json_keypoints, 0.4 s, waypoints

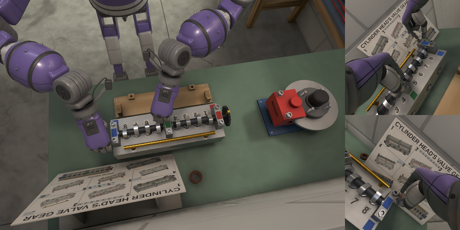R 630 -96 161, 0 0 -100, 99 15 0, 8, tips 16 31 124, 15 64 126, 7 43 74, -10 40 66. L 566 82 161, 0 0 -100, -90 44 0, 8, tips 15 -30 125, 15 -64 126, 6 -43 74, -10 -40 66. Base. Camera 843 52 868, -35 9 -93, 19 98 3
{"right": {"points": [630.0, -96.4, 280.6, 615.9, -97.9, 160.6, 643.6, -93.8, 160.6], "thumb": [15.6, 30.5, 123.9], "index": [15.1, 63.6, 125.6], "middle": [6.5, 43.4, 74.0], "ring": [-9.7, 40.3, 65.6]}, "left": {"points": [565.9, 81.6, 281.3, 553.6, 88.1, 161.3, 579.0, 75.8, 161.3], "thumb": [15.0, -30.2, 124.5], "index": [15.2, -63.5, 125.8], "middle": [6.3, -43.2, 73.9], "ring": [-9.8, -40.1, 66.0]}, "base": [0.0, 0.0, 0.000]}

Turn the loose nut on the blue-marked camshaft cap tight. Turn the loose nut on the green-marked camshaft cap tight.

{"right": {"points": [621.6, -57.3, 280.7, 607.5, -59.6, 160.7, 635.6, -55.4, 160.7], "thumb": [16.0, 30.8, 124.5], "index": [15.4, 63.8, 125.0], "middle": [6.5, 43.6, 73.1], "ring": [-9.8, 40.8, 65.3]}, "left": {"points": [579.7, 118.6, 280.7, 567.4, 124.9, 160.7, 592.9, 112.5, 160.7], "thumb": [13.9, -30.3, 124.3], "index": [15.3, -64.0, 125.8], "middle": [6.4, -43.2, 73.6], "ring": [-9.8, -40.2, 64.9]}}
